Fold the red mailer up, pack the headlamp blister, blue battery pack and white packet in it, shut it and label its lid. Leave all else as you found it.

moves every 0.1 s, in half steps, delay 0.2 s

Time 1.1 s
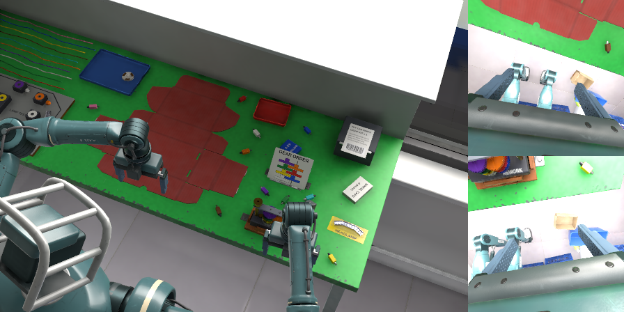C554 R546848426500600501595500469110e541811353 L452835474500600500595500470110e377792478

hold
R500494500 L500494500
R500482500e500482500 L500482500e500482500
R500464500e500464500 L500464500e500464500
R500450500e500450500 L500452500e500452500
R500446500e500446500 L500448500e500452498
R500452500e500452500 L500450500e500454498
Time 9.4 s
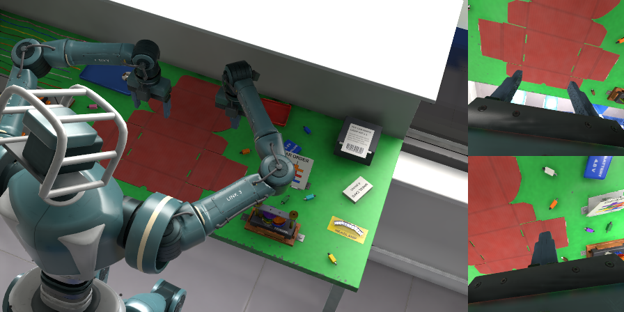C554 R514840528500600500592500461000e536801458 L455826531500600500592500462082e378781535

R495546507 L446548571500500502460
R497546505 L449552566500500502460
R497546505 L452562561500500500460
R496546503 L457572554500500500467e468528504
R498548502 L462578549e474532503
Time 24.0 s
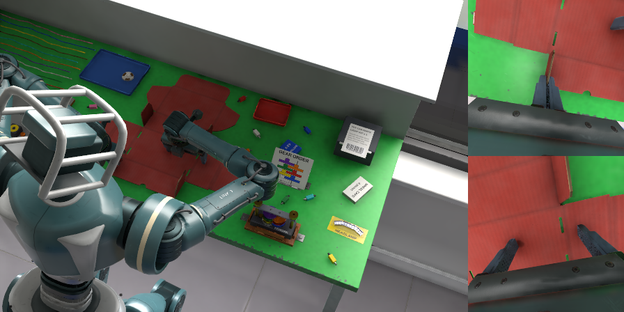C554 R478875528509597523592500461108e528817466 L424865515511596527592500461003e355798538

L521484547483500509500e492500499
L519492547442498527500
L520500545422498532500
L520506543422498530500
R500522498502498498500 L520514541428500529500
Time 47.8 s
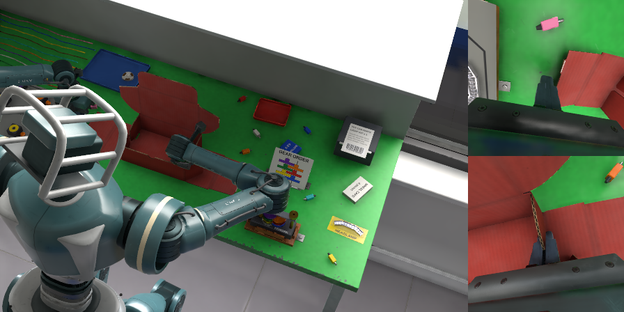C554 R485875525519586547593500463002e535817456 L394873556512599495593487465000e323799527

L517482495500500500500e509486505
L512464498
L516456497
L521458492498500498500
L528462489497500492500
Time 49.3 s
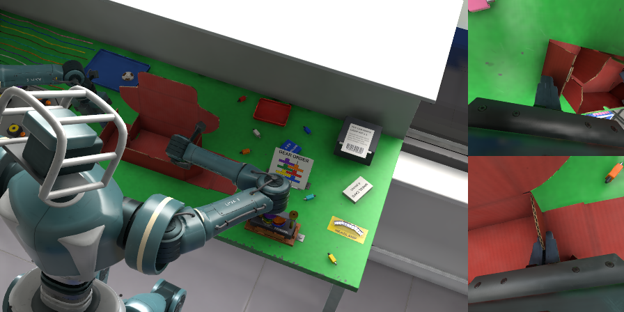C554 R485875525519586547593500463002e535818456 L415866548531594488588466467000e329799530

L502484502509500506500
L510452498517500503500
L519438495523500504510
L531438490526498510507
L541444489529496515515
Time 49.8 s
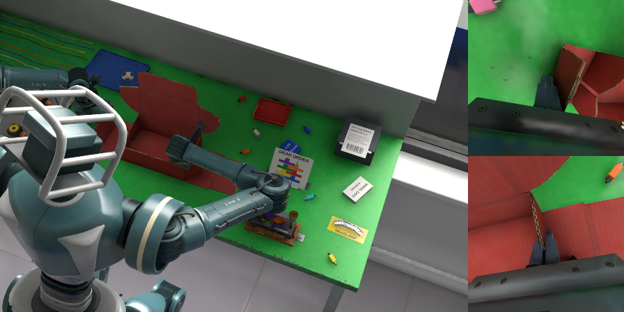C554 R485875525519586547593500463002e535818456 L413870549522597496591478464000e331798531

L546452486528496519500
L550460483526494520519
L550474483e572464514
L548486483504500499515
L549502487
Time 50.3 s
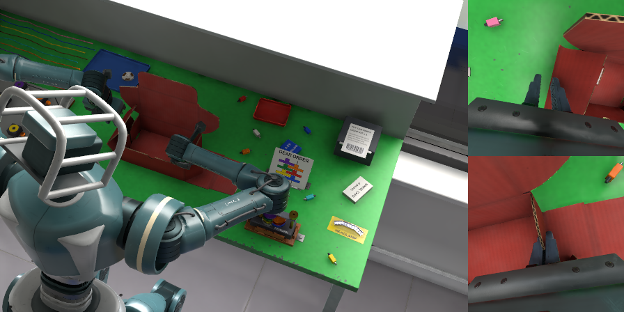C554 R485875525519586547593500463002e535818456 L423856545509597521593500464023e345787535

L551512491498500498508
L546514498496500501500
L535514500496500501500
L518524507509500496500
L506532513525500490497
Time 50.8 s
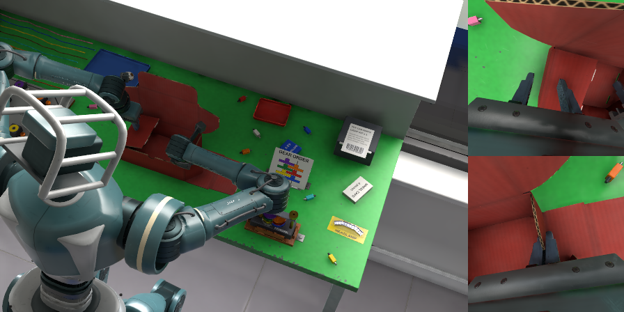C554 R485875525519586547593500463002e535817456 L435856541508597522593500464043e358785537

L503538516530500486500
L507540517528500489495
L509542515531498490500
L506544513533496492500
L505544507520498496497
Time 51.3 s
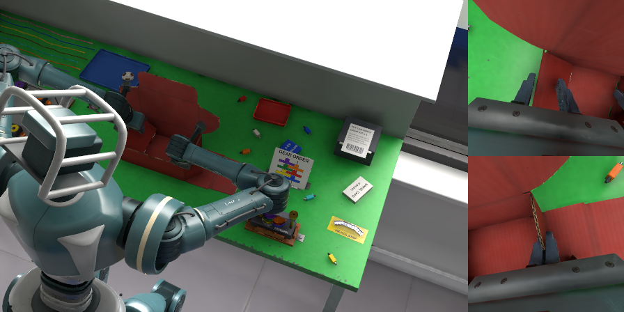C554 R485875525519586547593500463002e535817456 L438863544516591539593499464038e360789538

L503540504503498504484
L495526505497496507500
L492512503499496508482
L483508507502492514500
L477506510505488519500e526486499
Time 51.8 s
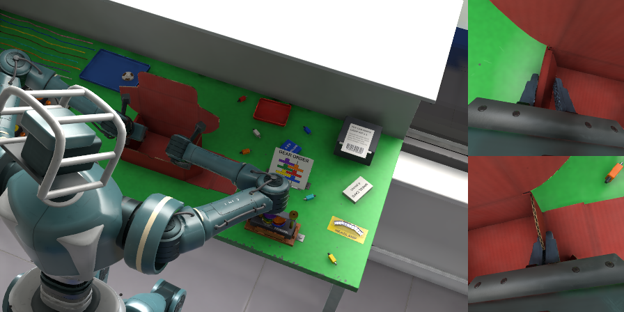C554 R485875525519586547593500463002e535817456 L439870546517584551594502466028e364794539

R502520500 L479506510
L489506508
L495508505500496510500
hold
L499508504499496508494
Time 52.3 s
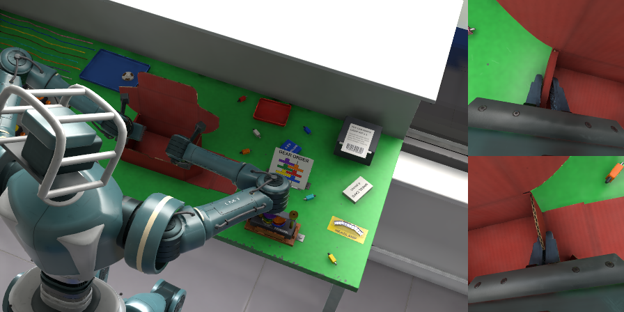C554 R485875525519586547593500463002e535817456 L436870546512584553595506469016e365792538

hold
L501506504
hold
hold
L501514504499496506506
L501520504
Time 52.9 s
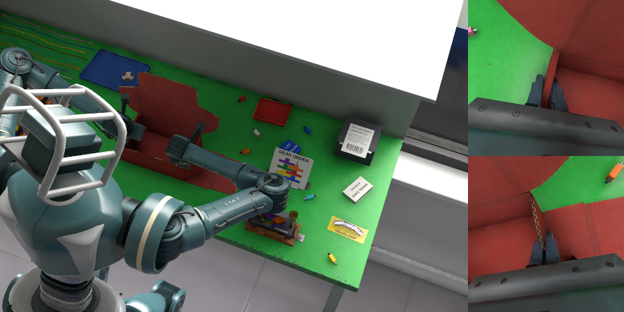C554 R485875525519586547593500463002e535817456 L436870546511584554595508469013e366792538

L501530504
L501540504
L500544502
L500540502501496506510
L500536500
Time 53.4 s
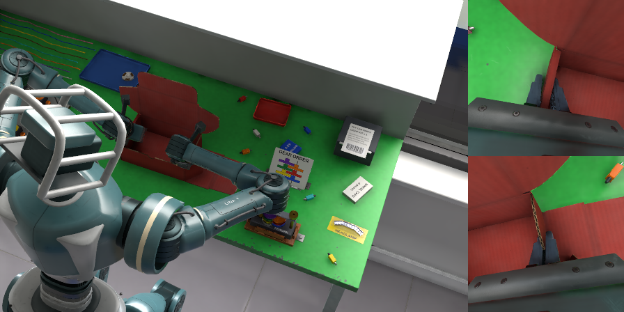C554 R485875525519586547593500463002e535817456 L436872547511584553595508468015e366793539

L500532502
L500534502
hold
L503534504504496501490
hold
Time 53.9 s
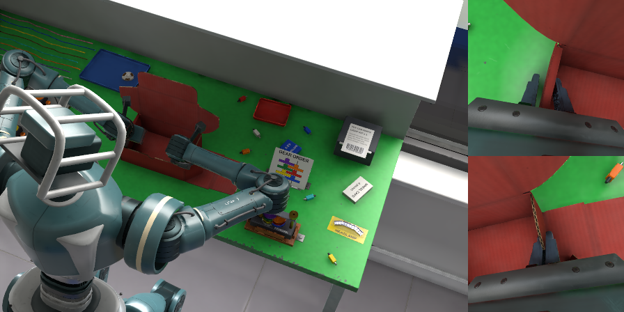C554 R485875525519586547593500463002e535817456 L436874546510585551594509468025e366794539

hold
hold
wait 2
R502514500500500500512 L501522506509494505496
R500506500498500500524 L501514504
R502498500 L501512504
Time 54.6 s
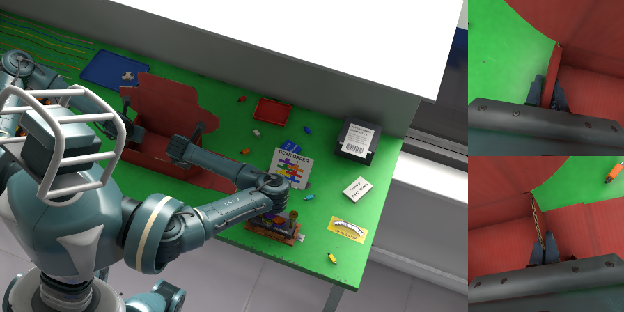C554 R485875525519586547593500463002e535817456 L436874546510586550594507468016e366794539

R500482500498498502513
R501442496494500503500 L501512504509496503500
R504406489489500506491
R515402473477500508500
R533420456468500512483
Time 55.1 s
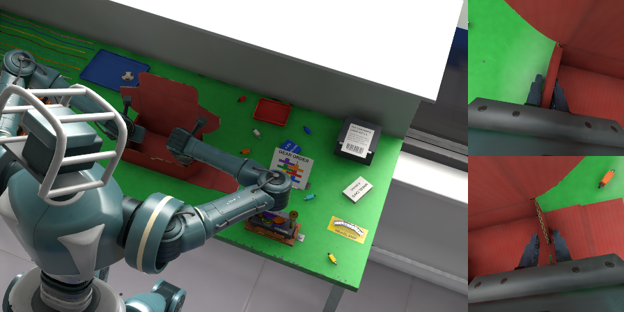C554 R485867524517588544593500464021e536814456 L436874546509586551595508469015e367794539

R557456435456500516500
R570486425453500519500
R548500449466500514500
R519502480
L497514505
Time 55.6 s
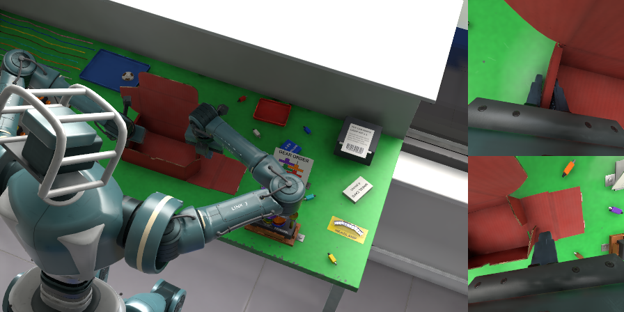C554 R496852509505599513593500464000e542804447 L436874546509586551595508469015e367794539

hold
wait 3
R500504502
hold
hold
hold
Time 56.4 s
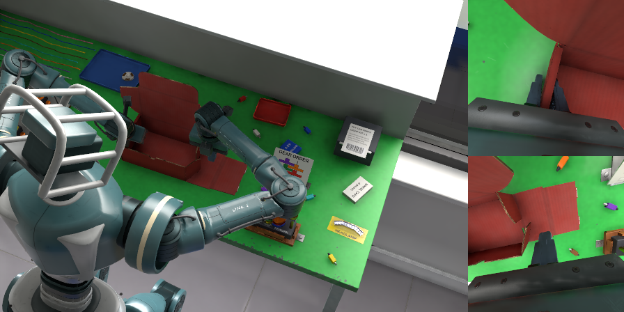C554 R497852508504599510593500464000e542804445 L436874546509586551595508469015e367794539

R480536502494500501500
R462570503489500504500
R459580507485500507500
R468564516485500507500
R470538526
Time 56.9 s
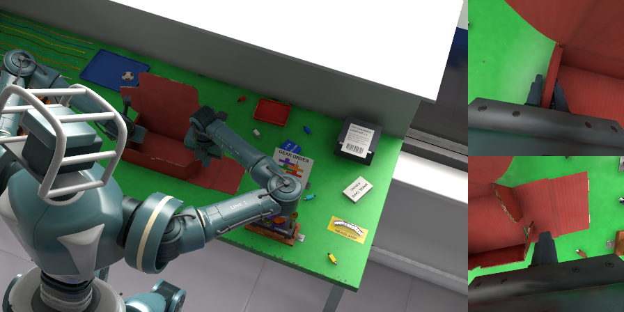C554 R492862509502600505593500464000e541807449 L436874546509586551595508469015e367794539

R469512532500500500500
R469500532
R470498528
R467500520
R463500511
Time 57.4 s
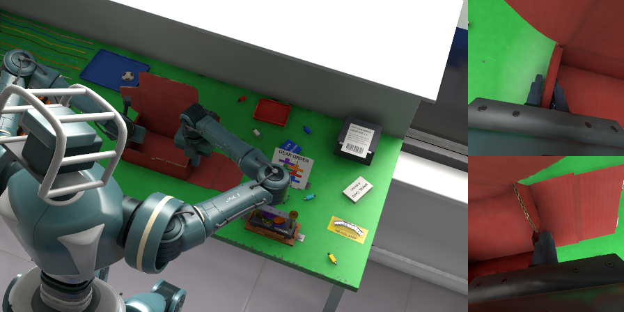C554 R485868515500600500593500464000e535811459 L436874546509586551595508469015e367794539

R460502501
R458502491
R464502482
R472502479
R483502483
